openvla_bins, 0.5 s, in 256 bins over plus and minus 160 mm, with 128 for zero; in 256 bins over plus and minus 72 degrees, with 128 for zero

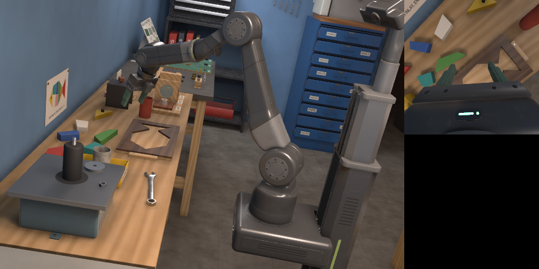R -263 -126 1692, -44 72 53, 62 -18 76, 77. Base. Camera 648, 16 -93 -34

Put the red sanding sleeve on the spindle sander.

138 98 214 126 144 134 178 128 128 128
